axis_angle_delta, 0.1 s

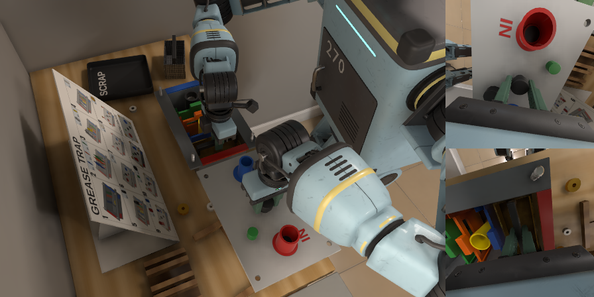R 390 -22 936, -1 -1 -100, -16 99 -1, 11. L 350 224 1028, -1 1 -100, 99 17 0, 33. Base. Camera 559 524 1705, -19 -55 -81, -96 26 5

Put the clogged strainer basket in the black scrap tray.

right position: 0.0 0.0 3.3; rotation: 0.75 -0.65 -0.08 0.1; gripper: 0.6
left position: 0.0 0.0 0.2; rotation: -0.10 -0.99 0.11 0.1; gripper: 2.4
base: 0.0 0.0 0.0
